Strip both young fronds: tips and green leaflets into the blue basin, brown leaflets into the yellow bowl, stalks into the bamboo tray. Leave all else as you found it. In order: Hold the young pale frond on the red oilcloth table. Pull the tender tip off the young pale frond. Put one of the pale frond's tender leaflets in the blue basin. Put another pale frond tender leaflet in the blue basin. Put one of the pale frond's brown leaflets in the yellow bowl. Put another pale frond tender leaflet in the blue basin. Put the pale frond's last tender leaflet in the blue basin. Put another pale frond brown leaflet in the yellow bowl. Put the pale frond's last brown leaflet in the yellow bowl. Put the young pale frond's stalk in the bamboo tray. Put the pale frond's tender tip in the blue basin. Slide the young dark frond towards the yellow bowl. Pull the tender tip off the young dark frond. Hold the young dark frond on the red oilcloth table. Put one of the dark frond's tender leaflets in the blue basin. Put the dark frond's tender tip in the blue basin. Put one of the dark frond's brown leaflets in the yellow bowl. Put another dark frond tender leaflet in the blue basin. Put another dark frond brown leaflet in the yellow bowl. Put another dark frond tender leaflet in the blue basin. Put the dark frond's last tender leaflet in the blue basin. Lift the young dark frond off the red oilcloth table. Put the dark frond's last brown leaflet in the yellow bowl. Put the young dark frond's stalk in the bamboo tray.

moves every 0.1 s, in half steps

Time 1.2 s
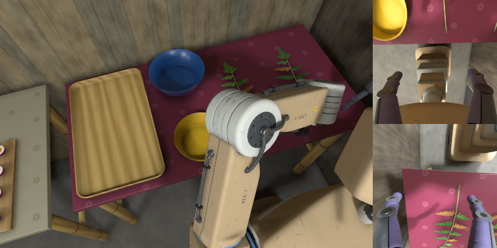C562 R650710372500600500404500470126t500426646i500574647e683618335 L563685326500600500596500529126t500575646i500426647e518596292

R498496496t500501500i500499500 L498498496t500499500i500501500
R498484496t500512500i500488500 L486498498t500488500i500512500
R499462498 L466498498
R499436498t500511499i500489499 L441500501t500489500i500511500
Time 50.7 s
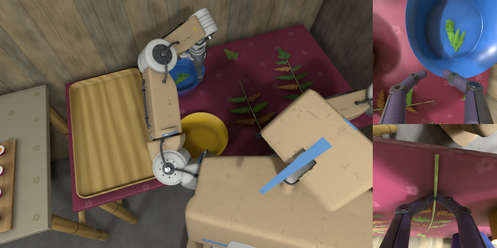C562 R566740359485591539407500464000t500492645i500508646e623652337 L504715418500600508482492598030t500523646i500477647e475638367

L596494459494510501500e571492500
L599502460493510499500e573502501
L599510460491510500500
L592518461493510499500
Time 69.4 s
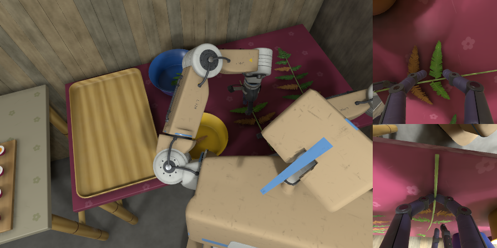C562 R566740359485591539407500464000t500492645i500508646e623652338 L551735387500600497494503600031t500524646i500476647e504642366

L500540500
L499518498
L498506496
hold
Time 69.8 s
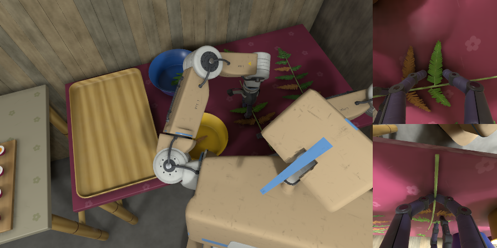C562 R566740359485591539407500464000t500492645i500508646e623652337 L551739387500600497494503600031t500524646i500476647e505646367

hold
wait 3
L496496497
hold
L499498498
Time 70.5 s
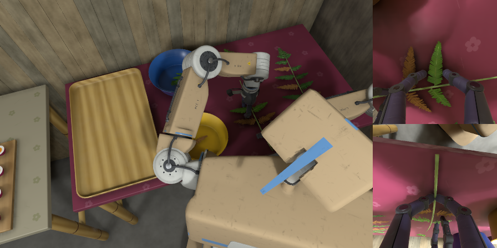C562 R566740359485591539407500464000t500492645i500508646e623652338 L550739387500600497494503600031t500524646i500476647e504645367

hold
hold
Lt500495500i500506500
hold
Lt500495500i500506500
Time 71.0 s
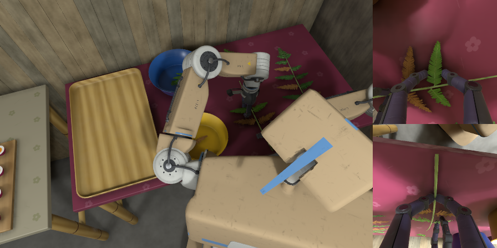C562 R566740359485591539407500464000t500492645i500508646e623652338 L550739387500600497494503600024t500520646i500480647e504646367

Lt500500499i500506500
Lt500497499i500505498
Lt500496499i500506498
Lt500494499
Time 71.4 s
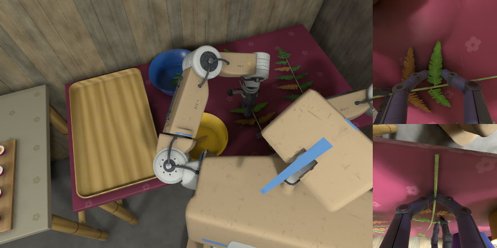C562 R566740359485591539407500464000t500492645i500508646e623652338 L550739387500600497494503600022t500520646i500481647e504646367

hold
hold
Lt500493497i500510496
Lt500492497i500511496
Li500512496
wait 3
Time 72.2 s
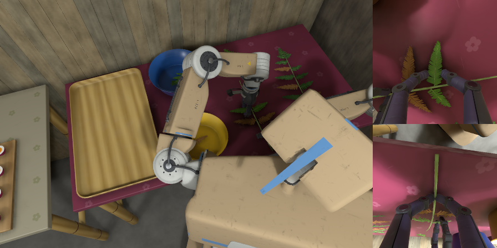C562 R566740359485591539407500464000t500492645i500508646e623652338 L550739387500600497494503600021t500519646i500482647e504646367

L497496499
L496496502
L497496504
L496496506
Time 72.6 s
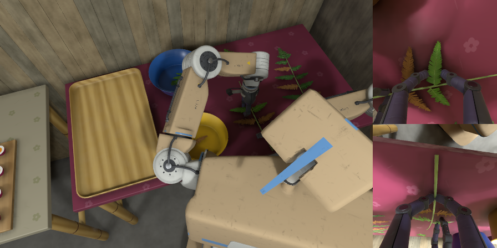C562 R566740359485591539407500464000t500492645i500508646e623652338 L550739388500600497494503600021t500519646i500481647e504646367

L497494508
L495490509
L492486511
L487472510
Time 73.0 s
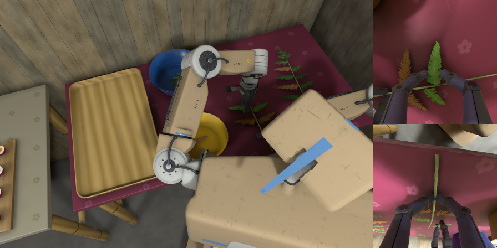C562 R566740359485591539407500464000t500492645i500508646e623652338 L549737390500600497494503600021t500518646i500481647e503645367

L478456515
L457444527504498500500e473464490
L436440539505494502500e460460490
L426442546504492500500
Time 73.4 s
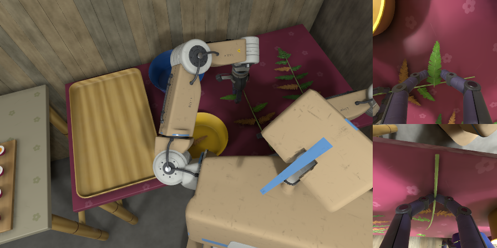C562 R566740359485591539407500464000t500492645i500508646e623652338 L538725398500600500491500600021t500518646i500481647e496637365

L424450549506492499500e452486501
L420458551507492501500e456494501
L418464552507490501500
L419468553507490501500
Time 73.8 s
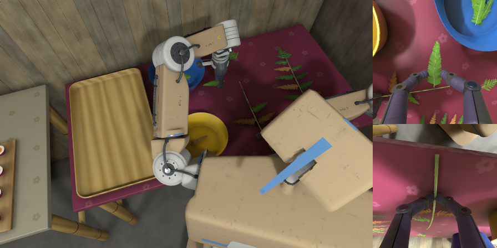C562 R566740359485591539407500464000t500492645i500508646e623652337 L520717410501600505484495599021t500518646i500481647e485634365

L417476554507492501500e471506505
L414486556507492501500e471516509
L415498555507490501500
L415514555508492503500
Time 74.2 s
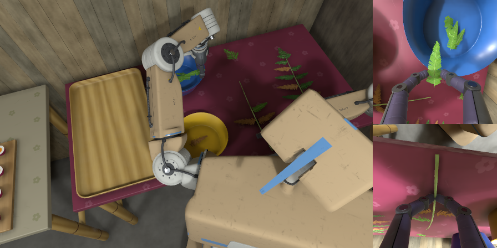C562 R566740359485591539407500464000t500492645i500508646e623652337 L501715423501600509477491597021t500518646i500481647e478636366

L420532551508494503500e483544521
L433552545e483562526
L447570534503498501500e493570528
L469566519503498501500e497562521
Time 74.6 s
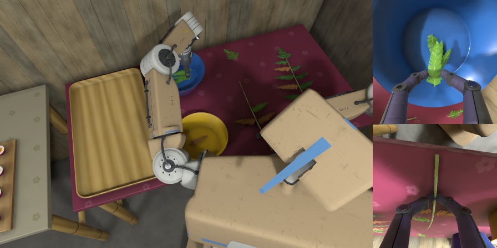C562 R566740359485591539407500464000t500492645i500508646e623652337 L487728433500599512475489596021t500518646i500481647e474647371

L484554508t500494498i500513495
L495528503
L501508497
hold
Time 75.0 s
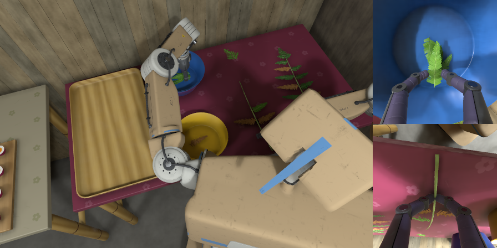C562 R566740359485591539407500464000t500492645i500508646e623652337 L486734434499599512475488596021t500519646i500482647e473653372

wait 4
L502496495
hold
L502496495
hold
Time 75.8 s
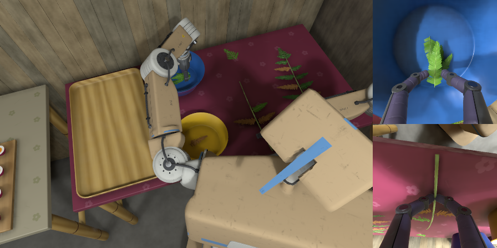C562 R566740359485591539407500464000t500492645i500508646e623652337 L486734433499599513475488596021t500519646i500482647e472653372

hold
Lt500496499i500506498
L501498497t500499500i500501500
L501500497t500502500i500498500
L502496495t500504500i500496500
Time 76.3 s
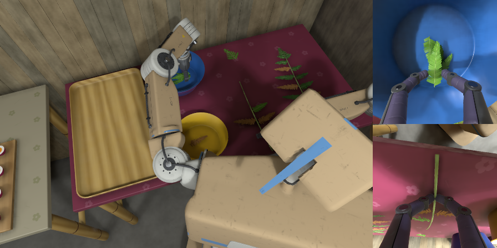C562 R566740359485591539407500464000t500492645i500508646e623652337 L486734434499599513475488596024t500521646i500480647e473653372

L506476493
L512452488
L531430477i500498500
L549422468
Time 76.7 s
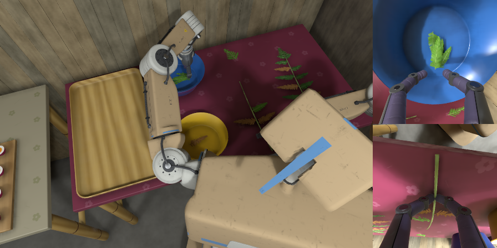C562 R566740359485591539407500464000t500492645i500508646e623652337 L491723431500599513475487596030t500524646i500477647e473647371

L565432459497498499500
L576446451495496498500t500501500e535462486
L583462446495494498500e538466487
L586476444495492498500e541472488
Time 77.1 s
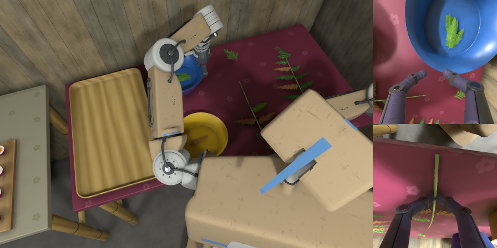C562 R566740359485591539407500464000t500492645i500508646e623652337 L508713421500599511471490595031t500524646i500477647e478638367

L590488442494492496500e545482492
L594498441494492496500e548488493
L591506444494492496500e547496496
L589510445494494496500
